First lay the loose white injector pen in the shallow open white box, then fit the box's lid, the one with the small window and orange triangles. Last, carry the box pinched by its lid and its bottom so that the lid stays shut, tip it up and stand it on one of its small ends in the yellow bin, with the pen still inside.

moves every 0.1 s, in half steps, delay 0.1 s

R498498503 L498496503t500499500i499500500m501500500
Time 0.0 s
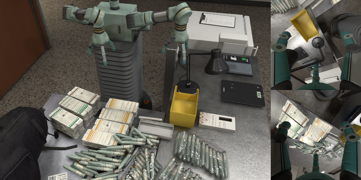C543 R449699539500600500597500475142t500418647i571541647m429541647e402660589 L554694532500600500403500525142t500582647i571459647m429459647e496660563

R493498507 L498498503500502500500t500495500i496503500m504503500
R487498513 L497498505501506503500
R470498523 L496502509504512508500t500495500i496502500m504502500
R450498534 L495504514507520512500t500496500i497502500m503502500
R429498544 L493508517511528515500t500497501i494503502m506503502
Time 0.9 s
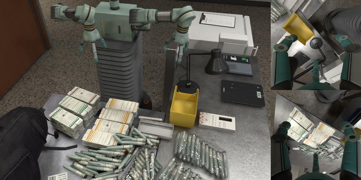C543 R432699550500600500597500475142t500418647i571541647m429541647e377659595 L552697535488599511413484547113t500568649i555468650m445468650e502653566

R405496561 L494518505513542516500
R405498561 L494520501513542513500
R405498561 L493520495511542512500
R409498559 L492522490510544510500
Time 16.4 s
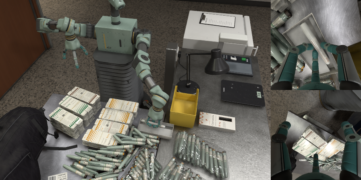C543 R400727570500600500597500475142t500418647i571541647m429541647e348689613 L519792487485599504524500597019t500524647i513492645m489491645e503723551

L486494495497500491500t500513500i516492501m484492501
L486496495497500491500t500505500i509495502m492496501
L489496495498500489500t500509500i512493502m487493501
L489496495498500489500t500503500i505497501m493497501
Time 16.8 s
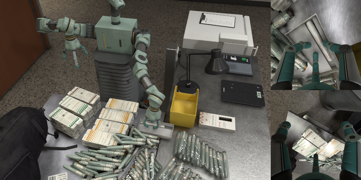C543 R400727570500600500597500475142t500418647i571541647m429541647e348689613 L516791485492600502524500597040t500532647i523486646m479487646e499723551

L489496495497500491500t500511499i511494500m487493500
L488496497498500492500t500502500i504498500m495498500
L488496497497500493500t500509500i510495500m490494500
L491496496499500494500i509495500m491495500
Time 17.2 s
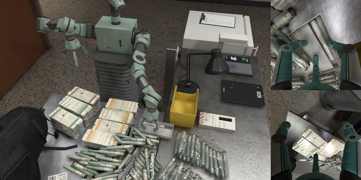C543 R400727570500600500597500475142t500418647i571541647m429541647e348689613 L515791484497600500524500597059t500540647i531482647m469482647e497724551

L491496496
L492496497i504497500
L493496500
L496496502498500499500
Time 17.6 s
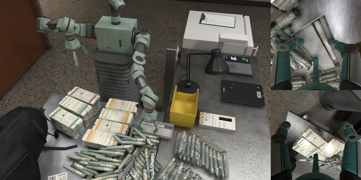C543 R400727570500600500597500475142t500418647i571541647m429541647e348689613 L513791482500600500524500597075t500546647i539477647m461477647e498725551

hold
hold
hold
hold
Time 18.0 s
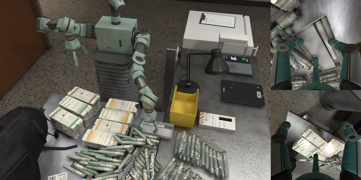C543 R400727570500600500597500475142t500418647i571541647m429541647e348689613 L513791482500600500524500597075t500546647i539477647m460477647e497725551

L499498504t500506500i506497500m495497500
L499500504
hold
L501502506
hold
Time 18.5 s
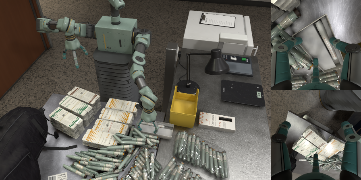C543 R400727570500600500597500475142t500418647i571541647m429541647e348689613 L513791482500600500524500597086t500551647i544475647m456474647e497726551

L501502506t500502500
L499502504
Li501499500
hold
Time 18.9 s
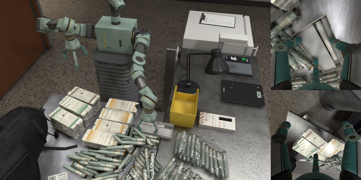C543 R400727570500600500597500475142t500418647i571541647m429541647e348689613 L513792482500600500524500597086t500551647i545475647m455474647e497726551

L501500506502502501500t500503500i501498500
L502500508502506501500m499499500
L503500517500510500500
L504500527500520500500t500504500i501498500
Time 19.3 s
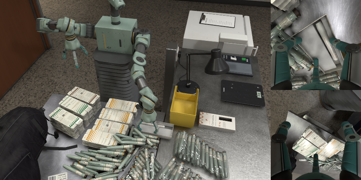C543 R400727570500600500597500475142t500418647i571541647m429541647e348689613 L513792482500600500525500597086t500550647i545475647m455475647e498726551

L506498538500530500500m499498500
L507498546500538500500t500505500
L508498552500542500500i501498500
L507498553500546500500t500506500
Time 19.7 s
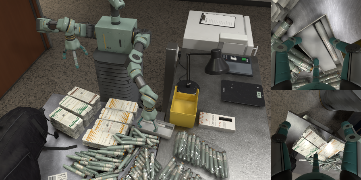C543 R400727570500600500597500475142t500418647i571541647m429541647e348689613 L514792488500600500543500590086t500550647i545475647m455475647e488720554

L507500553500546500500m499497500
L508500552500546500500i501497500
L508500552500546500500t500507500
L508500552500546500500
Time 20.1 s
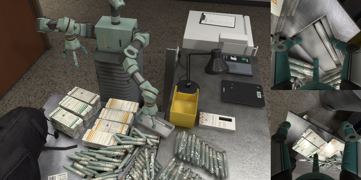C543 R400727570500600500597500475142t500418647i571541647m429541647e348689613 L515792497500600500566500575086t500550647i545474647m455475647e482714557

L508500552500546500500m499496500
L509500550500546500500t500508500
L509500547500546500500
L510500546500546500500
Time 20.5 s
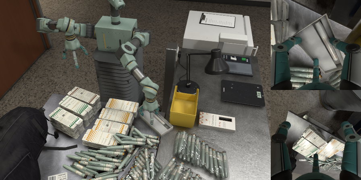C543 R400727570500600500597500475142t500418647i571541647m429541647e348689613 L516792504500600500582500557086t500550647i545474647m455475647e479709559

L508500544500546500500t500509500
L509500543500546500500i501497500m500495500
L511500541500546500500
L512500540499546502500t500510500i501496500
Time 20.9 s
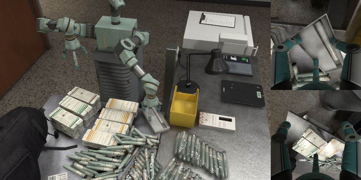C543 R400727570500600500597500475142t500418647i571541647m429541647e348689613 L517792511500600500595500532086t500550647i545474647m455475647e477703561

L511500537499546502500
L512500532500546500500
L512500528500546500500t500511500m500494500
L511500522500544500500t500511499
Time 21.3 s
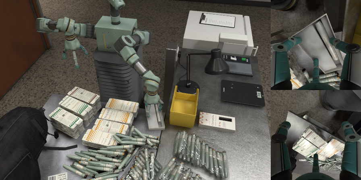C543 R400727570500600500597500475142t500418647i571541647m429541647e348689613 L519792518500600500600500501086t500550647i545474647m455475647e479697564

L511500515500540500500
L509500508500532500500t500512499
L508500503500522500500
L506500502500514500500m500493500
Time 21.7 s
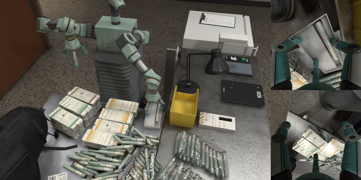C543 R400727570500600500597500475142t500418647i571541647m429541647e348689613 L521792521500600500598500480086t500550646i545475647m455475647e481694564

Lt500513500i501495500
hold
hold
Lt500503501i496499500m504498500
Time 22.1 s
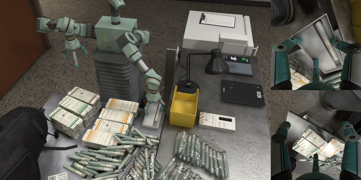C543 R400727570500600500597500475142t500418647i571541647m429541647e348689612 L521792521500600500597500474086t500551646i545475647m455475647e482693564

Lt500497500i495501500m505501500
Lt500496500i495502500
Lt500499500i499501500m502501500
L500498500t500495499i494504499m506504499
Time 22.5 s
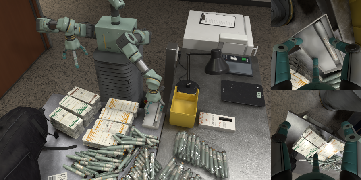C543 R400727570500600500597500475142t500418647i571541647m429541647e348689612 L521792521500600500597500474082t500549647i542475647m458475647e482694564

Lt500492499i489507498m511507498
Lt500490499i487508498m513508498
Lt500502501i502499501m498499501
hold
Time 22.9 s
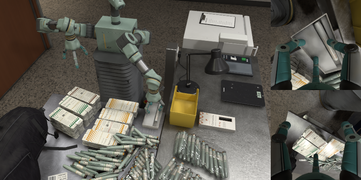C543 R400727570500600500597500475142t500418647i571541647m429541647e348689612 L521792521500600500597500474059t500540646i532482645m468482645e482694564

Lt500507501
Li504498500m495497500
Lt500501500i503498500
hold
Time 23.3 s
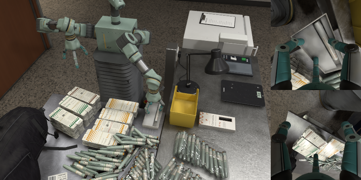C543 R400727570500600500597500475142t500418647i571541647m429541647e348689613 L521792521500600500597500474075t500547647i539478646m461477647e482694564

L501492503t500499500
L501484503m501500500
L503466502499500497500m501500500
L504448501499500494500t500504500i504498500m497498500
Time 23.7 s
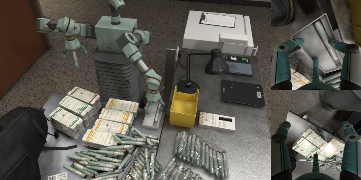C543 R400727570500600500597500475142t500418647i571541647m429541647e348689613 L521791521500600500597500474077t500546647i540476647m460477646e481692565

L507424497497500491500t500512500i510495500m490494500
L509406494496500485500i509495500
L512402493495500482500
L512408493495500479500e471478528
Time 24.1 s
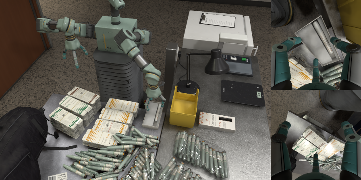C543 R400727570500600500597500475142t500418647i571541647m429541647e348689613 L523778520506600498596493474096t500557647i549472647m452472647e477687570

L511430495495500482500e478486521
L507452497496500488500
L506476499
hold
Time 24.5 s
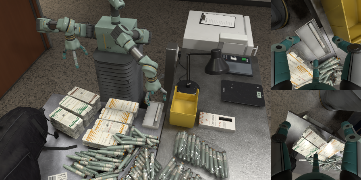C543 R400727570500600500597500475142t500418647i571541647m429541647e348689613 L524767519516599495595483475099t500558647i550471647m450471646e473684573

L502496501
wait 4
L502498501
L503500499
hold
